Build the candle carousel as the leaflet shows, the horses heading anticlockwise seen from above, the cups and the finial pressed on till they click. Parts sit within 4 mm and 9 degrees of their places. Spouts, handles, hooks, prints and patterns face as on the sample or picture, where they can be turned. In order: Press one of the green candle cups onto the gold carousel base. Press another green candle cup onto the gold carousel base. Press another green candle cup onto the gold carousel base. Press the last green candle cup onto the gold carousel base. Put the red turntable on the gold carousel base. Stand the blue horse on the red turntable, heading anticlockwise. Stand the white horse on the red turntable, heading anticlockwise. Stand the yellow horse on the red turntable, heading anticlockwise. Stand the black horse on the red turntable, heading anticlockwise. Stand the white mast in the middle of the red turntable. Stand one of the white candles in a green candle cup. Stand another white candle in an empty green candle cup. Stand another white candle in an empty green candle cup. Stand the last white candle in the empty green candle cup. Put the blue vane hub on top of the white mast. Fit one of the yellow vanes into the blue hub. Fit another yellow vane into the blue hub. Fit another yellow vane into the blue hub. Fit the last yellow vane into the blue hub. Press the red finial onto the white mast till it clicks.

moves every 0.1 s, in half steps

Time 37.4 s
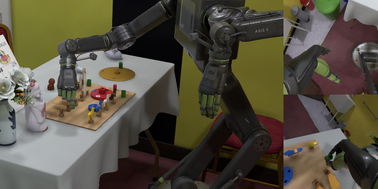C525 R441707668500600500515500401009t515529624i516560625m507545563r490542556l478542551e487661746 L563657582538583542555444562096t515512623i521394624m504394625r487393622l472396602e633589590

R540468581t501509498i501490497e517510592
R545472591t502512497i502488496
R547476598t502514497i502487496
R548482601501502498500t502516496i503485495
R546486602t502517495i503483494
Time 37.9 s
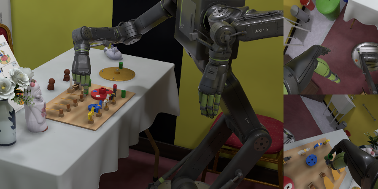C525 R453700693499600500514500401008t516530624i516560625m507545563r490543556l478542551e494663772 L563657582538583542555444562096t515512623i521394624m504394625r487393622l472396602e633589590

R543490603t502519494i503480493
R540496605499500497500i503481492
R536504605
R530512605500502500500
R523516607500502500500t502516495i502484494
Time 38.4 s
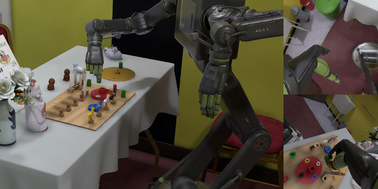C525 R463700721500600499513499401007t516530624i517559625m507545563r490543556l478542551e509657797 L563657582538583542555444562096t515512623i521394624m504394625r487393622l472396602e633589590

R518518608t501510497i500490497m500500499r500501500
R512520608t501508498i500492498
R506520608500502500500
R501520610
R496516611501502498500
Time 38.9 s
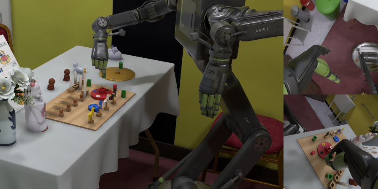C525 R465705747500600499511499401008t516530624i515560626m507545562r490543556l478542551e522646812 L563656582538583542555444562096t515512623i521394624m504394625r487393622l472396602e633589590

R495514608501502498500
R492512609500502500500
R491512609
R489512608
R489512606t501509498i502490497m500500501
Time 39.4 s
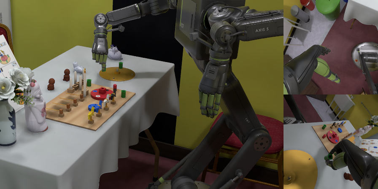C525 R463710780500600498510498401008t516530624i515560626m507545562r490543556l478542551e526639817 L563656582538583542555444562096t515512623i521394624m504394625r487393622l472396602e633589590

R489514602t501511497i502488496
R489518595501502498500t501514496i502486495
R491520577t501516495i502485494
R492520561t502518494i503483493
R494520536t502519494i503482493
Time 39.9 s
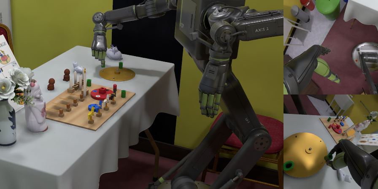C525 R460715803500600497509497400007t516530624i516559625m507545563r490543556l478542551e521643813 L563656583538583542555444562096t515512623i521394624m504394625r487393622l472396602e633589590

R496518518t501513496i502487495
Rt501511497i502489496
R500502500t501508498i501492498m500500499
hold
R500498500502500501500
